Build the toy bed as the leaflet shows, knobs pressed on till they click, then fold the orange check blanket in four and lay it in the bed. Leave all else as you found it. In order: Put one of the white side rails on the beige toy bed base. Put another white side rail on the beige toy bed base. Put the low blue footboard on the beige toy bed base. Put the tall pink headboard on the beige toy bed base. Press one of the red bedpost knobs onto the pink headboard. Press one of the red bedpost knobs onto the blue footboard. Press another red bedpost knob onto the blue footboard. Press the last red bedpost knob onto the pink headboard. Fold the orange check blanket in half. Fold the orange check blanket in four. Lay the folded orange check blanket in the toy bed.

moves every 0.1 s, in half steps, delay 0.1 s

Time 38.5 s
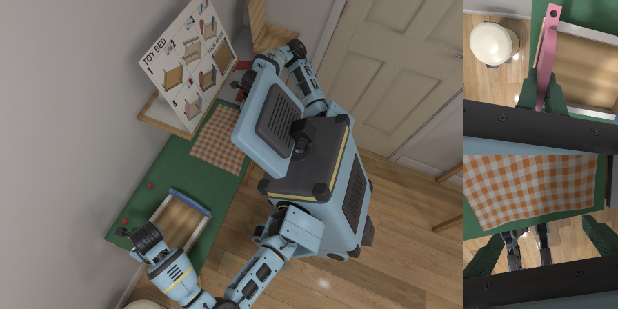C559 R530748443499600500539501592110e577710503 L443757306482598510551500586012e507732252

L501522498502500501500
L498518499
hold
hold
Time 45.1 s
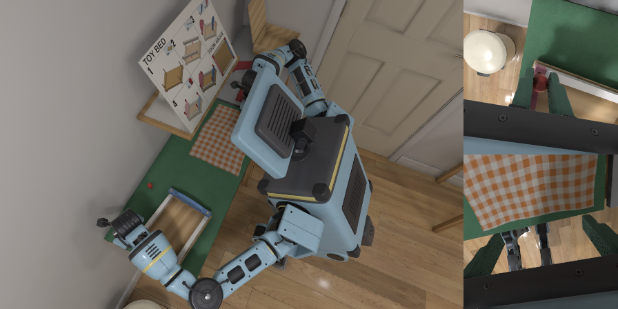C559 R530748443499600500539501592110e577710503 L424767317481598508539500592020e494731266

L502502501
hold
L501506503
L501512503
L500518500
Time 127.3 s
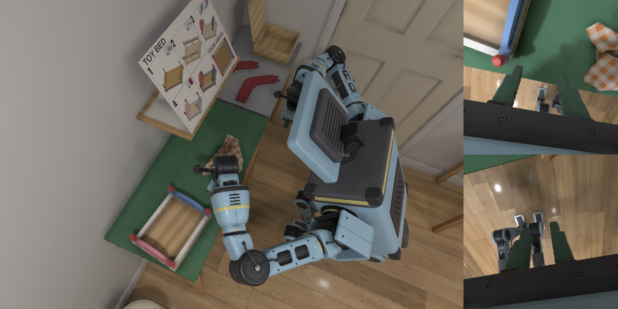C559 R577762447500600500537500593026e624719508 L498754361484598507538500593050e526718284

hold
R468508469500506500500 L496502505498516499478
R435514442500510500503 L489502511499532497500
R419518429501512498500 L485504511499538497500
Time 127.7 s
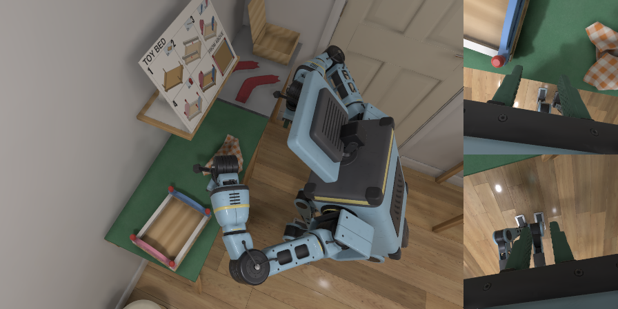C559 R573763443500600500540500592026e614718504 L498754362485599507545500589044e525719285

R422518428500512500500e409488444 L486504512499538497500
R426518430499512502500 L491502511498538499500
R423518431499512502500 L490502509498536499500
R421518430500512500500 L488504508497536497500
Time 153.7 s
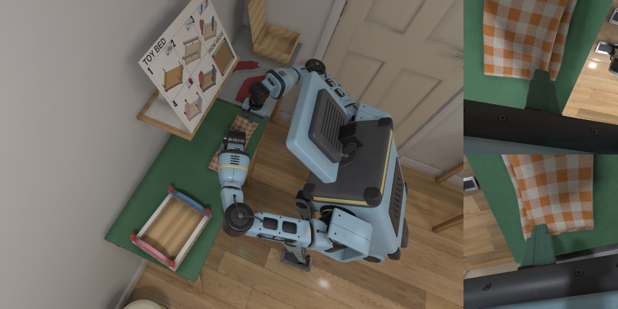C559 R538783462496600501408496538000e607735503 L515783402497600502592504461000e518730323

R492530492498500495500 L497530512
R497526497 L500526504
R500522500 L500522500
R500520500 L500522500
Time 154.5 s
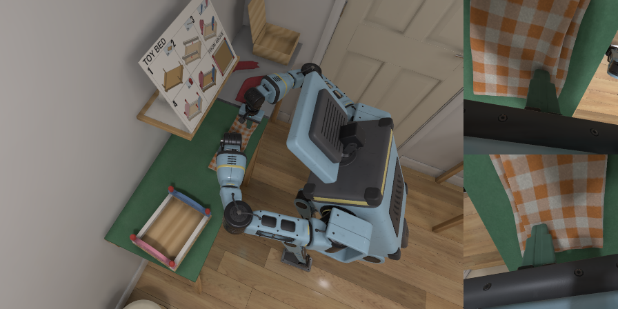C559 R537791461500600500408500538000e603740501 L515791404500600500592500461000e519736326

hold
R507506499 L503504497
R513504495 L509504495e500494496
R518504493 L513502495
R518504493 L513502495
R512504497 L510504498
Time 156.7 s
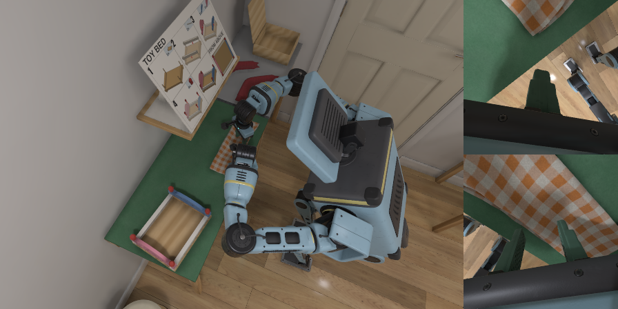C559 R524780431500600500456500590046e582733480 L527778381500600500595500532000e519726302

R470496448500538500500 L517490459498464499500
R470496448500536500500 L517490459500462500500
R472496449502536501500 L517492459501462498500
R471496451502538501500 L519492460501462498500
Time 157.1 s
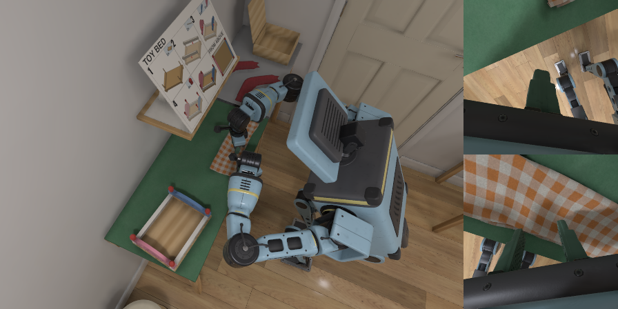C559 R518780422500600500480500598046e577732472 L530776373500600500584500555000e521725296

R471496451499538502500 L519492460500462500500
R470496448499538502500 L517490459500462500500e516488463
R470496448500536500500 L518490458500464500500
R471496446500536500500e478492434 L518492458498464499500
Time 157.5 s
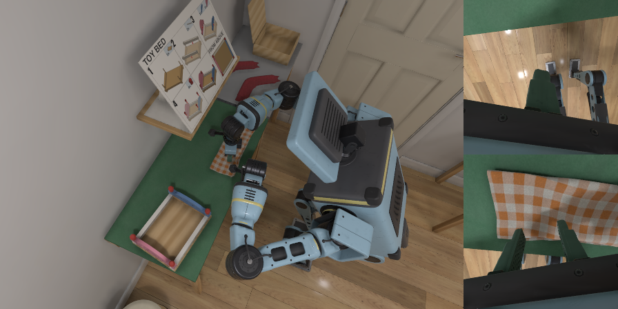C559 R511779409500600500512500599046e570731457 L535774363500600501562500578000e525724285

R470498448500538500500e484488435 L517492459498462499500
R472498453501536503500e485492437 L516492463500464500500
R484498471501522503500 L510494476500478500500
R496500490
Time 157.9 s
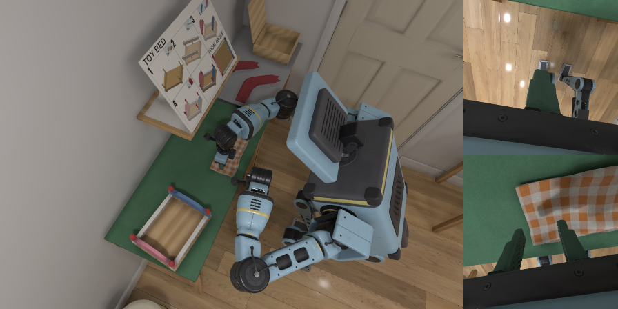C559 R506778399500600501537500593046e567730445 L538772355499600500540500592000e528723277

hold
hold
R495532502500500500500
R491562505500502500500
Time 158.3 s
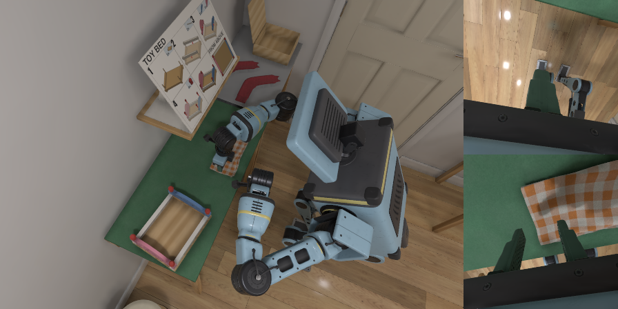C559 R505779398499600500538500592046e567731445 L538772354500600500539500592000e528723278

R493560506
R498538506498502499500 L500500500
R501526503
R500520500
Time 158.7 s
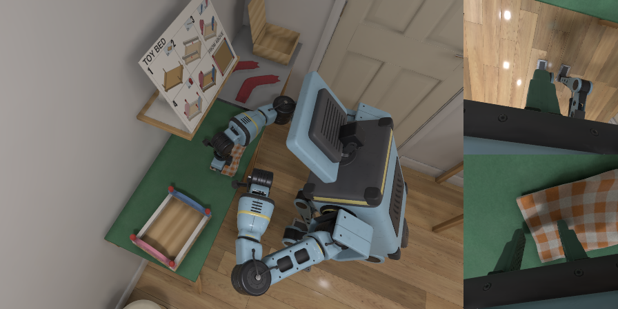C559 R504790400500600500540500592046e567737445 L538772354500600500539500592000e528723278

R501512498
hold
R500508500500500500500
hold
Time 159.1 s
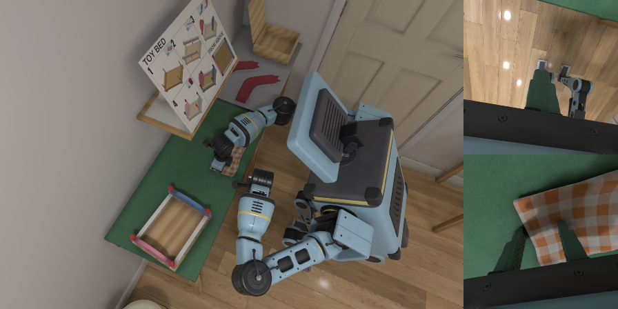C559 R504791400500600500540500592046e567737445 L538772354500600500539500592000e528723277

R500508500500500500493
hold
R503506503498500499487
R504506506
R503506508498500499484
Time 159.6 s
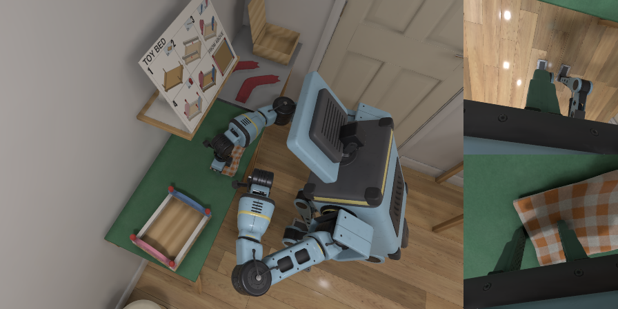C559 R504791400500600501540499592042e567737445 L538772354500600500539500592000e528723277

R503506503
R503508503497500501493
R504508506
R502508505498498499493
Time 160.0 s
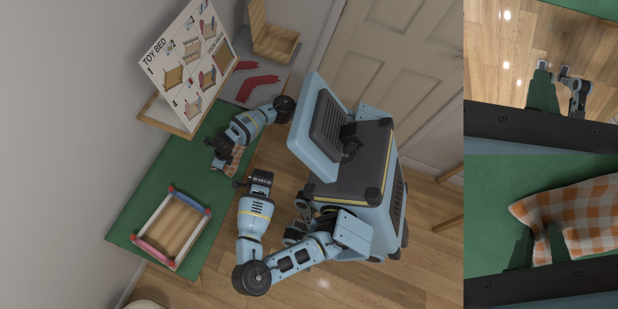C559 R505791401500600501540499592020e567737447 L538772354500600500539500592000e528723277

R504508506
R502508505500500500495
R503508508
R503508508500500500495
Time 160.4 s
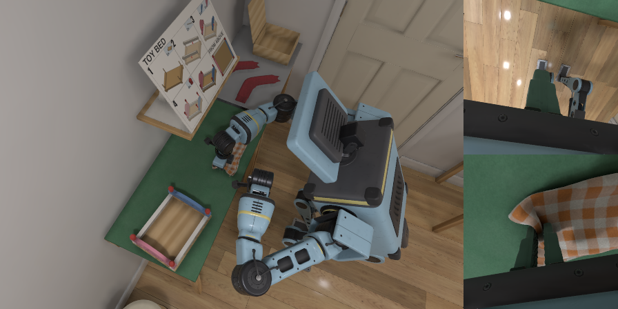C559 R505791403500600500540500592010e568737449 L538772354500600500539500592000e528723277

R505508509500500500495
R505508509
R503510508
hold
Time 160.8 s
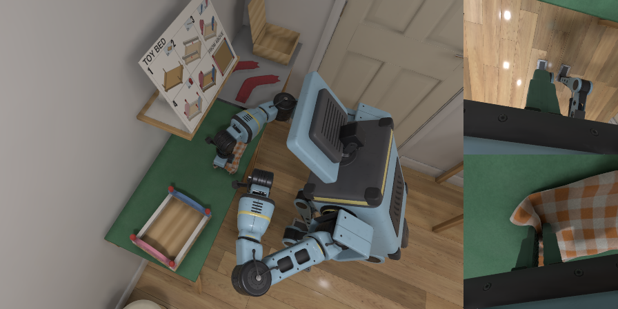C559 R506791404499600500539500592008e568737451 L538772354500600500539500592000e528723277

hold
R502508505
hold
R500506504
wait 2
R501502507
R506478516496500500500e507484525
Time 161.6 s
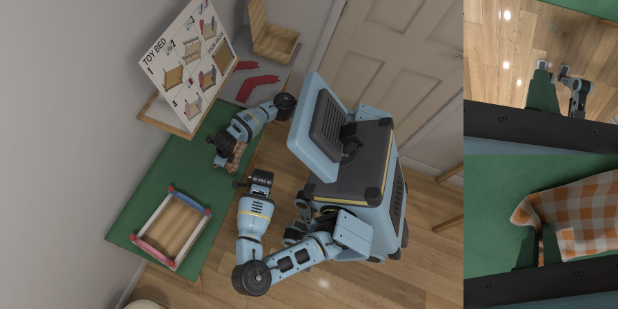C559 R506791404499600500539500592008e568737451 L538772354500600500539500592000e528723277

R511452526490500502500e514476545
R516440535488500503500e520474556
R519446543490500504500
R522456551490500504500
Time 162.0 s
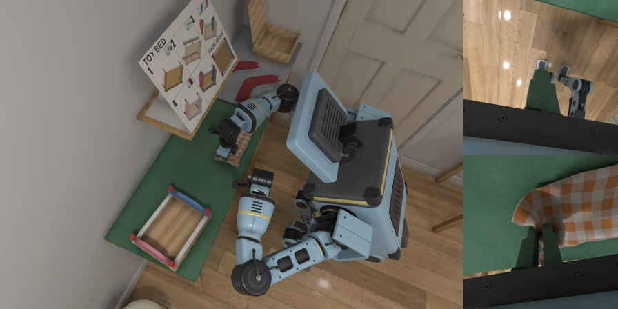C559 R509781410497600494539507592008e571733459 L538772354500600500539500592000e528723278

R524462556488500503500
R526468561488500503500
R527474564490500504500
R527482564489500506500e547504568
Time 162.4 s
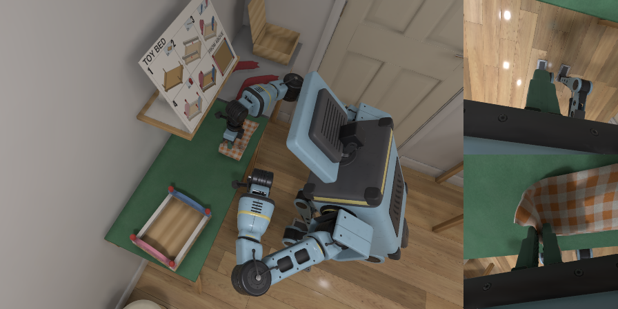C559 R515773424493598484539517591008e581732478 L538772354500600500539500592000e528723277

R527492564487500505500e551504565
R530502563485500505500
R528510562487500505500
R526518561488500503500
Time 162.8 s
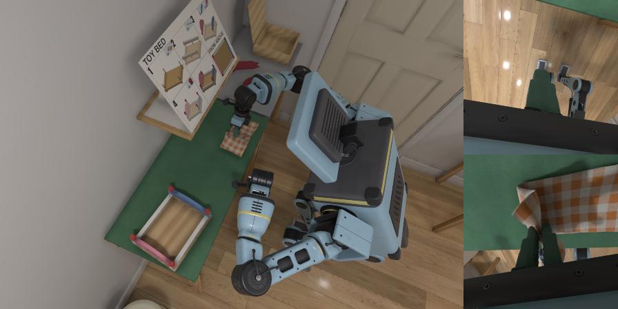C559 R521773438488596474538528588007e592735492 L538772354500600500539500592000e528723277

R525518558488500503500
R526522557488500503500
R525526554490500504500
R523528549492500503500
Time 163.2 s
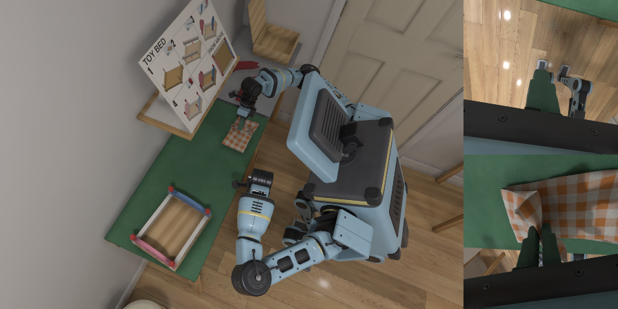C559 R526777449486593467537536586006e601740499 L538772354500600500539500592000e528723277

R520528545
R517528542497500501500e535510519
R518530540496500500500e536512517
R518532540496500500500e532512516
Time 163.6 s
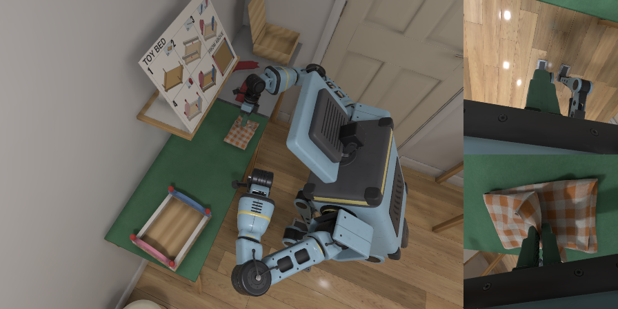C559 R530783459484592463536540584006e610744504 L538772354500600500539500592000e528723277

R517530537497500501500
R510520522
R503506508499500502500
hold
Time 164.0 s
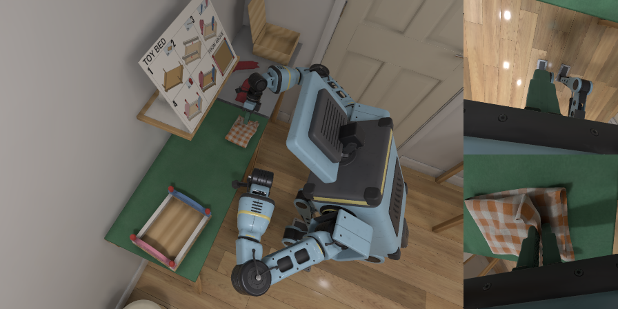C559 R532788465483591462536542583006e616746507 L538772354500600500539500592000e528723277

hold
R500500500500500500519
hold
hold
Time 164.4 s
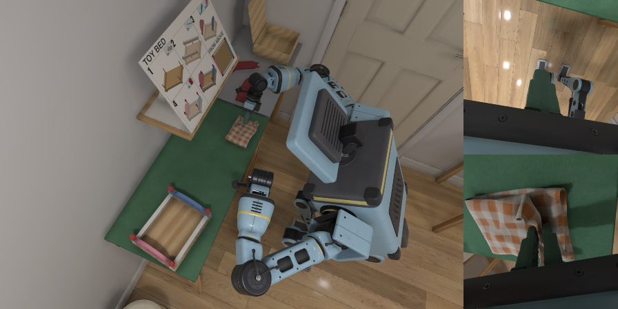C559 R532788465483591461536542583015e616746507 L538772354500600500539500592000e528723277

hold
R501498503501500498500
R506492516508500497500
R511484526516500494500
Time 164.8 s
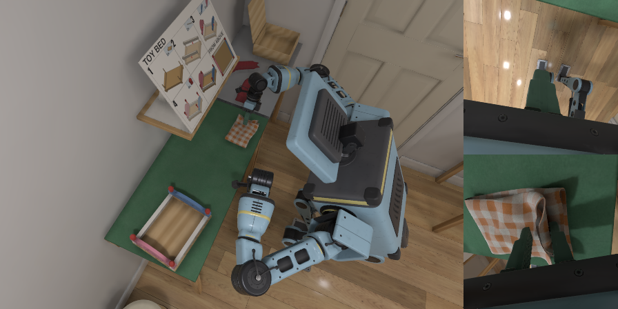C559 R533788466484591462536541584025e616746507 L538772354500600500539500592000e528723278

R510470522522500490500
R503460508526500489500
R497452497527500487500
R496454494526500489500
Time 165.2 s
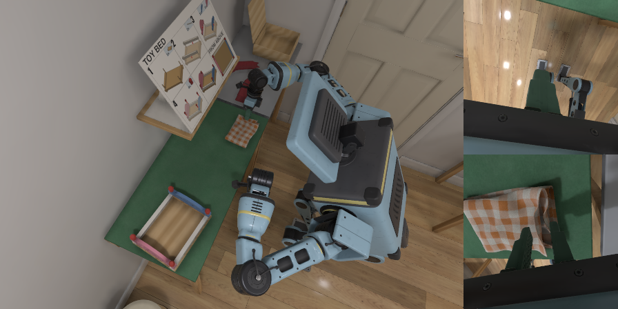C559 R534779469492598480539521590025e611739505 L538772354500600500539500592000e528723278

R497470497516500494500
hold
hold
R501500498500500500500
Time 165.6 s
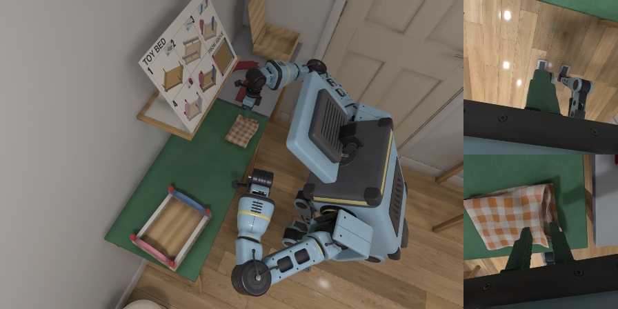C559 R534775468494599487539514591025e608736503 L538772354500600500539500592000e528723278

R501500498
R501502498502500501474
R503516488507500499500
R506528476512500497500
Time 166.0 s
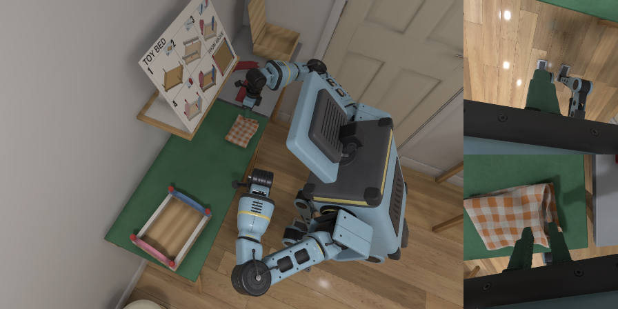C559 R534776468494599488539513591015e608736503 L538772354500600500539500592000e528723277

R506534470514498497500
R507532473514498497500e486502492
R507530477512498498500e483500489
R503528484508500497500e490504493
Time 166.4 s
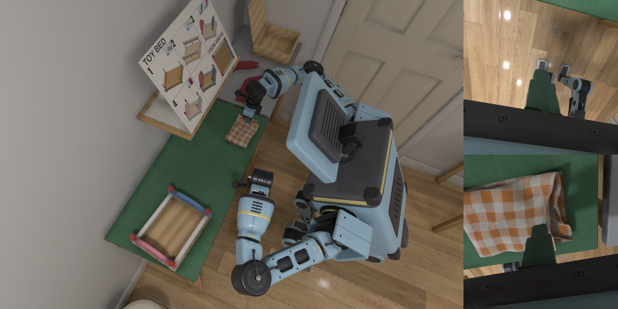C559 R536783461497600500538502592000e604737501 L538772354500600500539500592000e528723277

R500528489
R500526496500500496500
R499520497
R501522498499500497500
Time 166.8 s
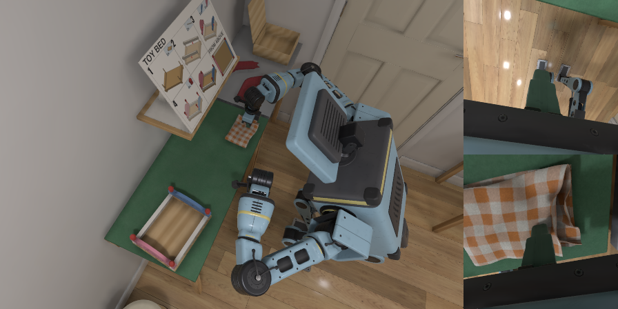C559 R536789460499600501539500592000e602739500 L538772354500600500539500592000e528723278

R501514498
hold
R500504500
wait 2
R501504507
R505504513
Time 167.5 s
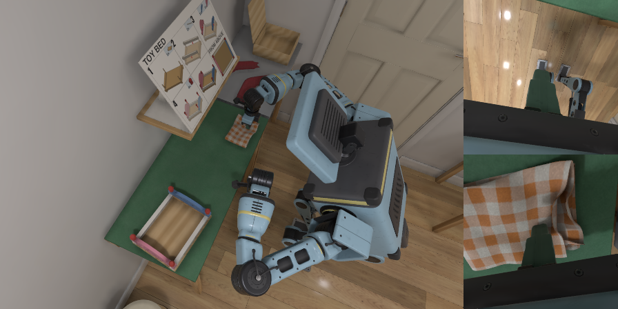C559 R536790460500600501539500592000e602740500 L538772354500600500539500592000e528723278

R507504518
R507504518
R506504511
hold
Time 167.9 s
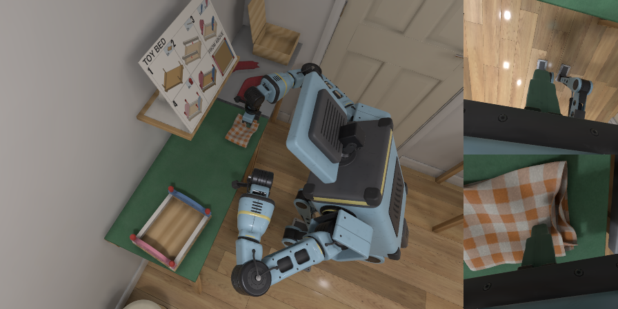C559 R537790463499600500539500592000e604740501 L538772354500600500539500592000e528723277

hold
R501464503 L491502542501500503500
R506430507 L480506585502502505500
R525434517e525466513 L476508603502502505500e470484598
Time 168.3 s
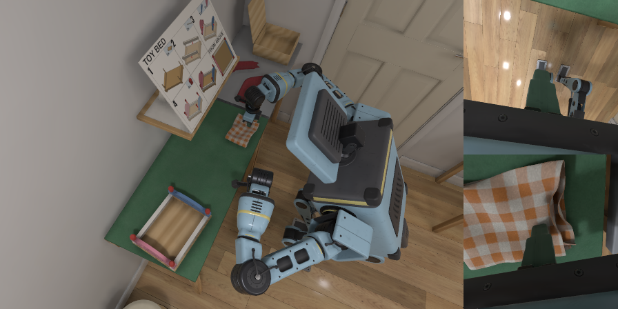C559 R537788463500600501539500592000e604739501 L538772357499600500539500592000e526723281

R552460526 L477508601504502506540
R563470531500498500500 L478504599505502509540
R565474532 L477506601503502508540
R564472533 L475506600504502506538
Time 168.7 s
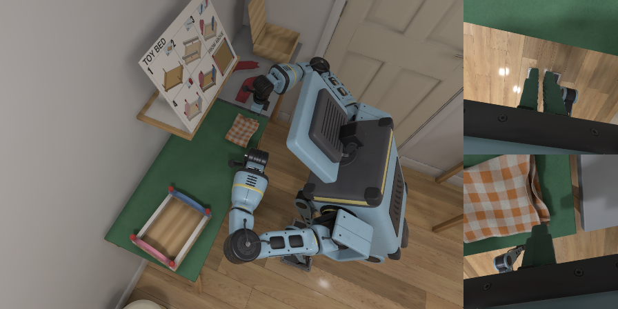C559 R546777468499600500538500592000e613734506 L533774379495600502540500592016e521721301

R559474529 L477508601504504506500
R536484517 L478506599503504508500e504498588
R513496505 L476506598503502508500e510496589
L473506599505502509500e513504588
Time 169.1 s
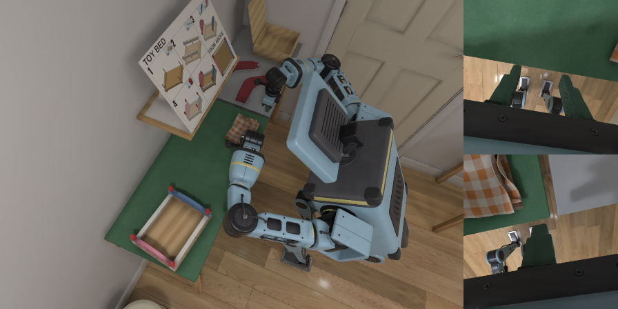C559 R558772474499600500538500593000e625733510 L527775403490599504542501591054e521721327

L475508600506502507500e518508586
L477506601506502507500e524504588
L477506601503502508500
R500498500 L475504600503504508500
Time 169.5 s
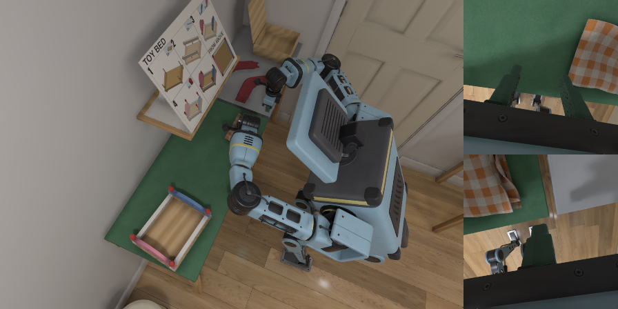C559 R558772474500600500538500593000e624733510 L522777425485599507543500590054e526723346

L476506592503504508500
R500500500 L487504557
L495500522503500503500
hold
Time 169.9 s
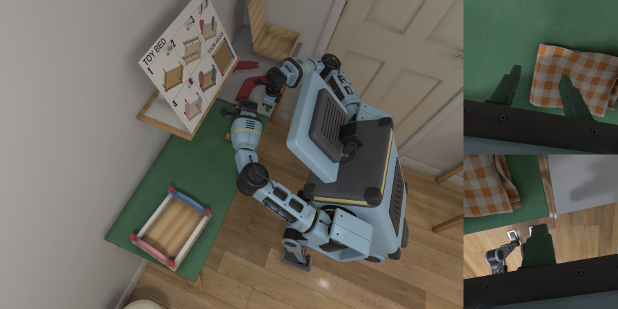C559 R558772474500600500538500593000e624733510 L519778440482598508545501589054e531725358

hold
L503534503500498500500
L508562508500496500500
L508560508500496500500e501528507
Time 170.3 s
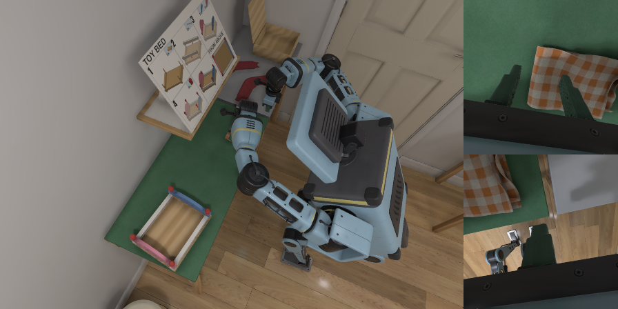C559 R558772474500600500538500593000e624733510 L519780441481598509544500590054e531726358

L505538504e502510505
L502526501e500510504
L500520500
L500512500
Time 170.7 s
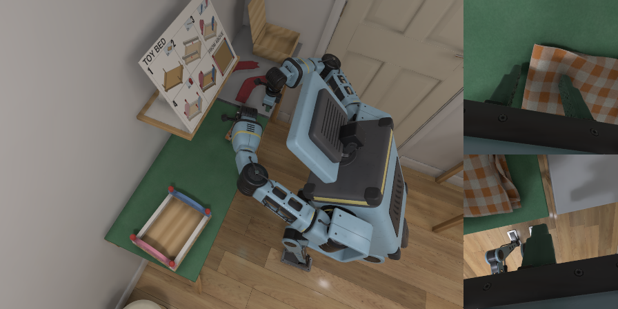C559 R558772474500600500538500593000e624733510 L520790442481598509543500590054e532731360

hold
hold
L501506503498500499494
L502504505498500499487
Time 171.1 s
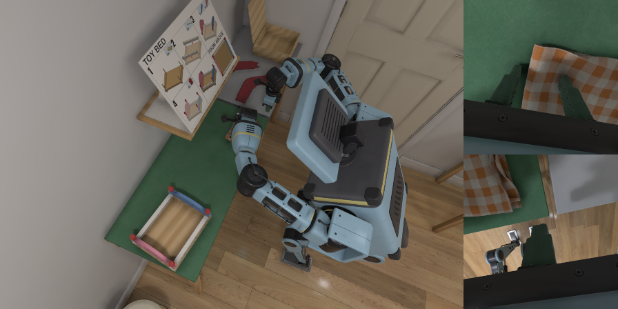C559 R558772474500600500538500593000e624733510 L520791442481598509543500590054e531731359

L502504505
L503504503499500502493
L502506505
L502506505500500500493
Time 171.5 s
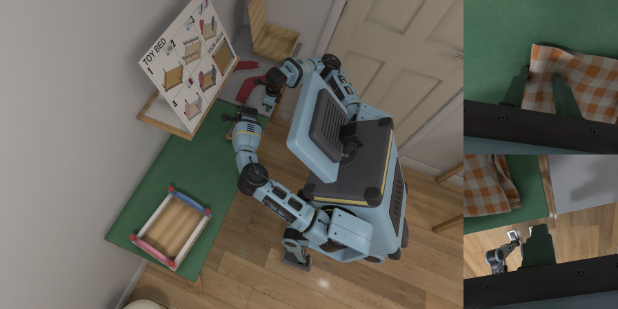C559 R558772474500600500538500593000e624733510 L521791443481598509543500590034e532731361

L503506508
L504506506498500499493
L503506508
L503506508498500499493
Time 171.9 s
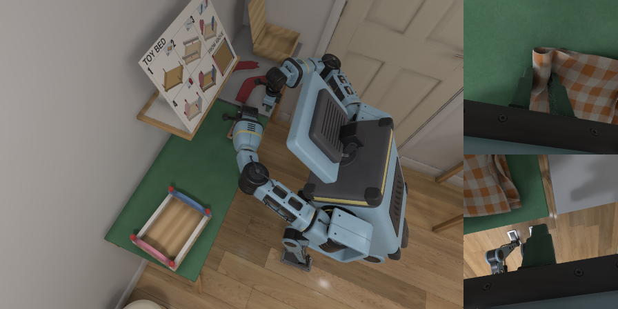C559 R558772474500600500538500593000e624733510 L521791445481598510543499590021e533732362

L503506508
L504506506500500500494
L506506507
L505506509500500500495
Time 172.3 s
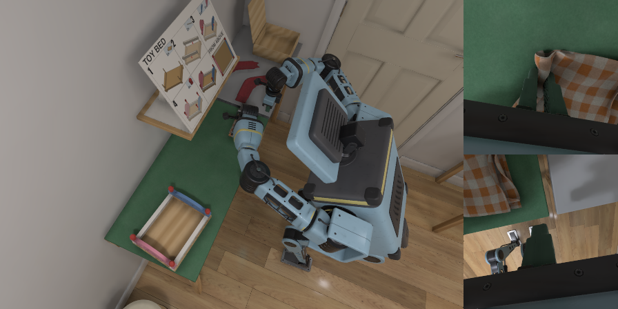C559 R558772474500600500538500593000e624733510 L522791446481598509543500591010e534732363

L505506509500500500495
L505506509
L504508506
hold
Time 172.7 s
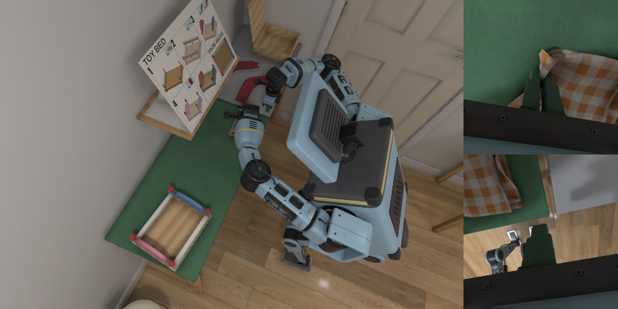C559 R558772474500600500538500593000e624733510 L523791447481598509542500591005e535732365

hold
L501506503500500500490
hold
L501504503
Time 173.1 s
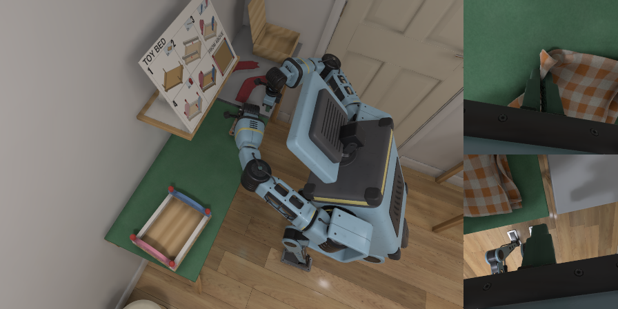C559 R558772474500600500538500593000e624733510 L523791447480598509542500591004e535732365

hold
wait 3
L495478491503500497500
L489450480508500497500
L485434474507500499500e477462456
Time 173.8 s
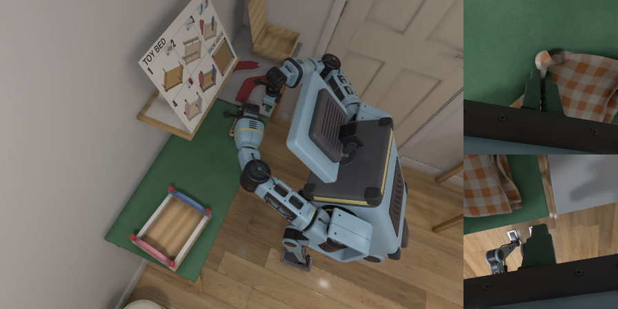C559 R558772474500600500538500593000e624733510 L522787446481598511542498591004e534731364

L486434472507500499500e481458462
L485434474507500499500
L484436476507500499500
L485436474507500499500
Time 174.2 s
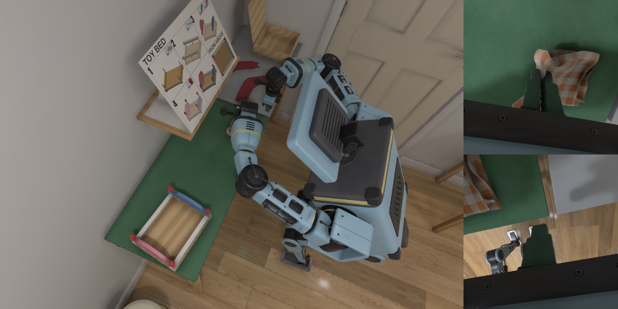C559 R558772474500600500538500593000e625733510 L519773441482597517542493590004e530723355

L486440477507500499500
L491462485505500498500
L498488495
hold
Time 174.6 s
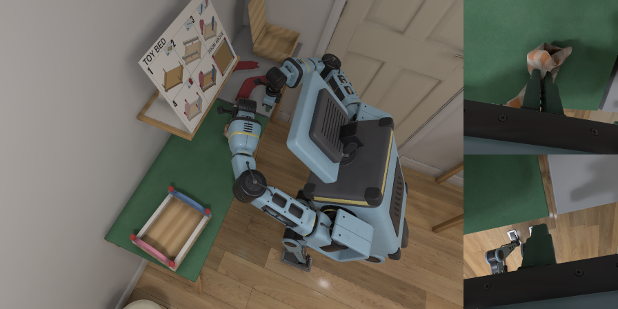C559 R558772474500600500538500593000e624733510 L516763437483596521542488590004e527719348

hold
hold
hold
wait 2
L490472483504500500500
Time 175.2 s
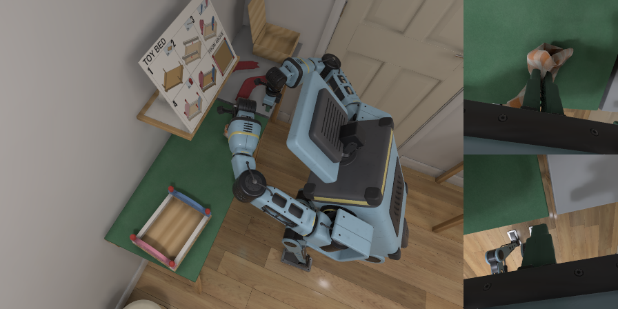C559 R558772474500600500538500593000e624733510 L516763437483596521542488590004e527719348

L481444464509500499500
L472438447509500499500e485470442
L468450441504500500500
L465458438501500503500
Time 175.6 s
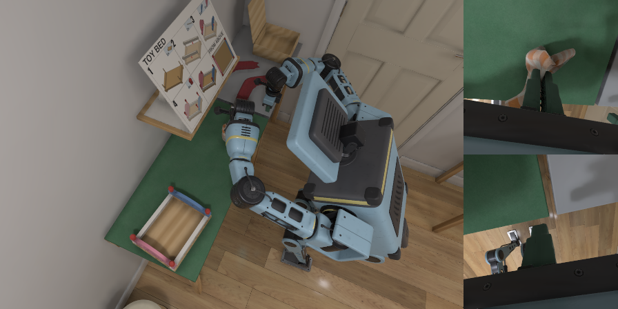C559 R558772474500600500538500593000e624733510 L513754430483595525542484589004e525715340

L463464432499502508500
L461470427496504509500
L461474427497504507500e495488435
L461478427498502506500
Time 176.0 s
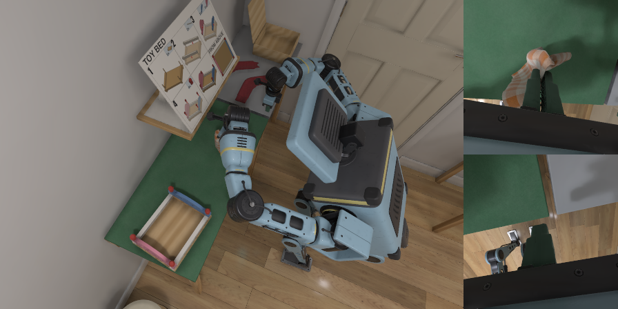C559 R558772474500600500538500593000e624733510 L504745413479594525545487588004e523712323

L462478425498502506500
L462480425495502507500
L460480425497502507500
L461482427497502507500e505496441
